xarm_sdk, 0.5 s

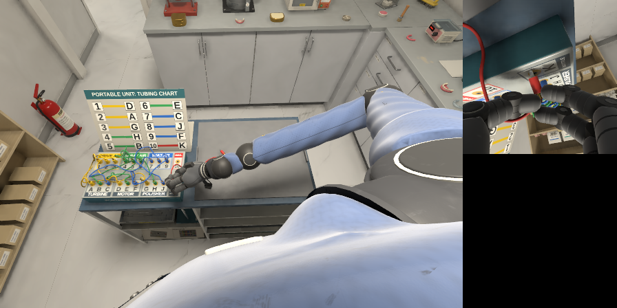R 559 20 101, 44 67 -60, -67 69 27, 0, tips 0 -10 160, 15 10 161, -15 4 159. Base. Head -25 58. Camera 118 -36 905, 47 -22 -85, -43 -90 0
arm.set_servo_cartesian([559.2, 20.3, 100.6, 155.3, 49.1, -154.7])
arm.set_gripper_position(0)
arm.move_thumb(0.0, -10.1, 159.7)
arm.move_index(15.2, 10.3, 160.8)
arm.move_middle(-15.2, 4.3, 158.8)
base.move(0.0, 0.0, 0.0)
head.move(-25.3, 58.3)

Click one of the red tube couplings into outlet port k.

arm.set_servo_cartesian([565.2, 27.9, 117.3, 155.4, 48.9, -154.6])
arm.set_gripper_position(3)
arm.move_thumb(0.0, -3.1, 155.8)
arm.move_index(15.2, 4.3, 157.8)
arm.move_middle(-15.2, 1.3, 157.8)
base.move(0.1, 0.0, 0.0)
head.move(-25.2, 58.2)
